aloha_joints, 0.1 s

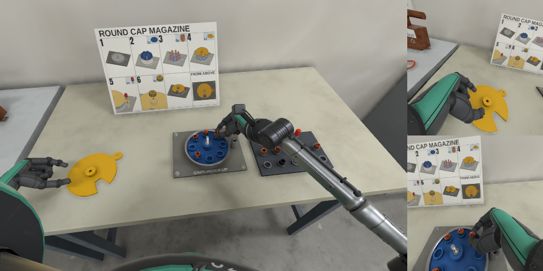R joints 35 24 -54 95 34 -44 63, 499 70 53, -5 65 -76, 100 7 -1, 4, tips 15 33 124, 16 58 125, 7 45 63, -10 43 56, -22 42 51. L joints -64 20 48 124 90 -30 13, 248 457 64, 50 -51 -70, -71 -71 1, 27, tips 15 -18 125, 15 -76 126, 6 -43 74, -10 -40 66, -21 -39 60. Torso joints 341. Base. Head 13 49. Camera 93 18 533, 61 15 -77, 23 -97 -1
[-1.110, 0.356, 0.836, 2.161, 1.563, -0.522, 0.234, 0.28, 0.015, -0.018, 0.125, 0.015, -0.076, 0.126, 0.006, -0.043, 0.074, -0.010, -0.040, 0.066, -0.021, -0.039, 0.060, 0.604, 0.421, -0.941, 1.660, 0.585, -0.766, 1.105, 0.04, 0.015, 0.033, 0.124, 0.016, 0.058, 0.125, 0.007, 0.045, 0.063, -0.010, 0.043, 0.056, -0.022, 0.042, 0.051, 0.341, 0.000, 0.000, 0.000, 0.235, 0.848]

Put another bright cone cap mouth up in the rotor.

[-1.111, 0.356, 0.836, 2.161, 1.563, -0.522, 0.234, 0.28, 0.015, -0.018, 0.125, 0.015, -0.076, 0.126, 0.007, -0.043, 0.074, -0.010, -0.040, 0.066, -0.021, -0.040, 0.060, 0.598, 0.419, -0.944, 1.648, 0.582, -0.752, 1.100, 0.00, 0.017, 0.044, 0.120, 0.018, 0.046, 0.121, 0.007, 0.045, 0.063, -0.011, 0.043, 0.055, -0.021, 0.041, 0.051, 0.341, 0.000, 0.000, 0.000, 0.235, 0.848]
